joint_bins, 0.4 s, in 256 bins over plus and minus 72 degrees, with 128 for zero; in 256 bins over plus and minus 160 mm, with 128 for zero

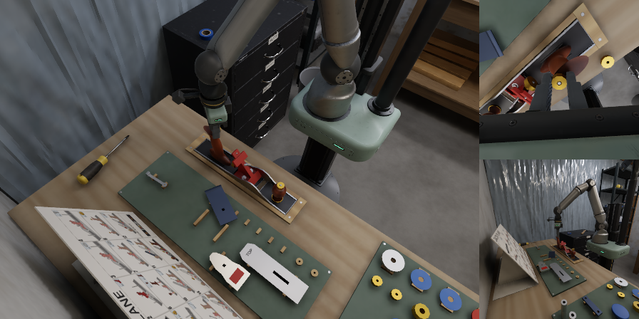R joints 48 16 28 119 -11 48 23, 425 -168 950, 0 0 -100, -59 -81 0, 19. Torso joints 482. Base. Camera 846 237 1639, -46 -34 -82, -62 78 3

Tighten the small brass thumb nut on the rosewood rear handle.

128 128 128 128 129 128 127 79 128 128 128 128
